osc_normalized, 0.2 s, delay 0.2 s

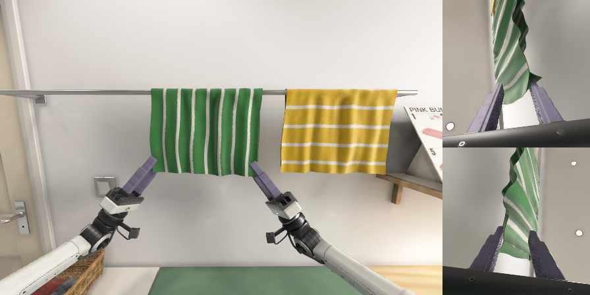R 670 -100 1262, 34 58 74, -91 -1 42, 46. L 670 213 1277, 35 -57 75, 91 1 -41, 47. Base. Head 0 8. Camera 163 0 1400, 99 0 -14, 0 -100 0

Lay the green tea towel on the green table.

[0.000, 0.000, 0.000, 0.000, 0.000, 0.000, 0.29, -0.001, -0.004, 0.000, 0.000, 0.000, 0.000, 0.27, 0.000, 0.000, 0.000, 0.000, 0.000]
